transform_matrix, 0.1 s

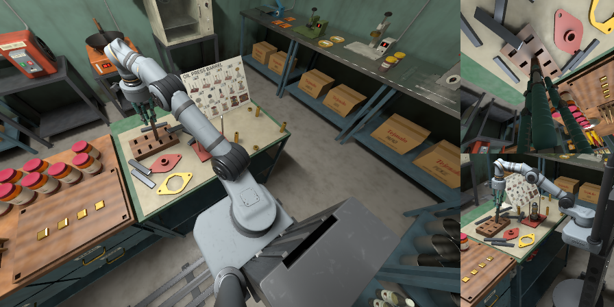R 691 151 203, 6 10 -99, -99 -8 -6, 33. Base. Camera -1 130 746, 46 -31 -83, -56 -83 0
matrix: 0.086 -0.995 0.056 0.691 -0.991 -0.080 0.103 0.151 -0.098 -0.065 -0.993 0.203; gripper: 0.033
base: 0.000 0.000 0.000

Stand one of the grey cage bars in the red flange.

matrix: 0.088 -0.994 0.071 0.693 -0.989 -0.079 0.125 0.153 -0.118 -0.081 -0.990 0.212; gripper: 0.025
